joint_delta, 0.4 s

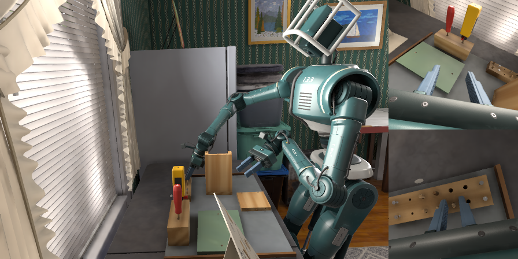R joints 74 28 -109 74 -126 47 -111, 597 -176 803, 46 -1 -89, -2 -100 0, 22. L joints 19 22 -72 129 -38 -110 76, 372 109 936, 82 29 -50, 34 -94 0, 52. Torso joints 446. Base. Camera 555 1122 1351, 0 -97 -23, -100 1 -4

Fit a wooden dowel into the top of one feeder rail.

R498499500499498499501478 B500500500
